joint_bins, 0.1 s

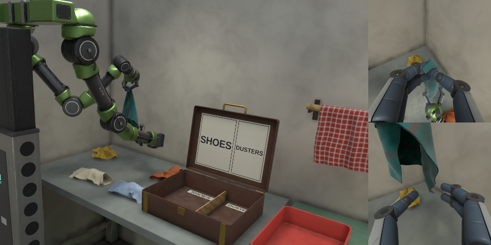R joints 5 22 49 80 -100 -17, 621 -38 984, 52 84 -12, 85 -53 0, 44, tips 0 -31 146, 12 30 147, -12 30 147. L joints -41 31 109 -38 -91 151, 592 -4 1272, 41 59 -70, 82 -57 0, 0, tips 0 5 143, 12 -8 146, -12 -4 144. Torso joints 756. Base. Camera -783 -1378 1532, 80 56 -23, 58 -81 5

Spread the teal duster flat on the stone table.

127 129 126 128 129 127 78 128 130 128 128 127 128 128 127 128 128 128 128 128 128 128 0 128 128 128 128 128 128 128 128 128 128 128 128 128
